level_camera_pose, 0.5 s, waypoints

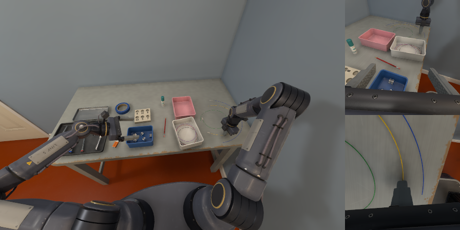R 358 748 454, 0 100 0, 32 0 -95, 0. L -203 554 375, 82 46 35, 39 1 -92, 110. Base. Camera 1592, 0 77 64, 100 0 0
R590687364500600500532500405000 L449639344582546535539501408110 B500500500

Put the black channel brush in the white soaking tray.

R589689364500600500532500405000 L449638344 B500500501
